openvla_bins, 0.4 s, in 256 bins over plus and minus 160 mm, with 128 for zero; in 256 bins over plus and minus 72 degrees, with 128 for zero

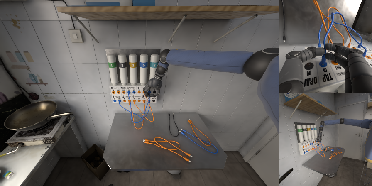R 86 26 886, -28 76 58, -96 -21 -20, 0, tips 0 -13 159, 15 8 161, -15 9 160. Base. Head 7 31. Camera 773, 0 -86 -51

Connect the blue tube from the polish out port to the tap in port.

128 126 132 128 128 128 0 128 128 128 128 128 128 128 128 128 128 128 128 128 128
